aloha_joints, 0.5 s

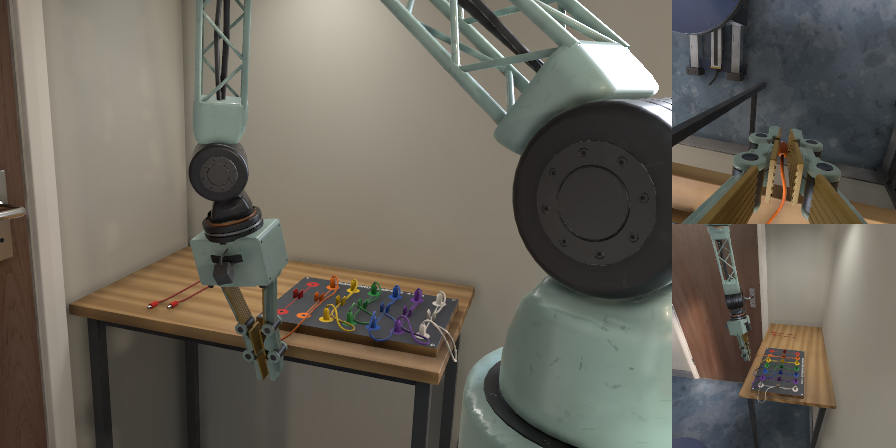R joints 29 49 126 -58 15 118, 504 -348 789, -16 -17 -97, 99 -2 -16, 9. Torso joints 162. Base. Camera 85 531 1284, 32 -91 -25, -94 -34 3
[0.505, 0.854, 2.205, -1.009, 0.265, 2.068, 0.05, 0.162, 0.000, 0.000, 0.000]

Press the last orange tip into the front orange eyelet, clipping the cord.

[0.510, 0.691, 2.182, -0.306, 0.417, 1.343, 0.00, 0.162, 0.000, 0.000, 0.000]
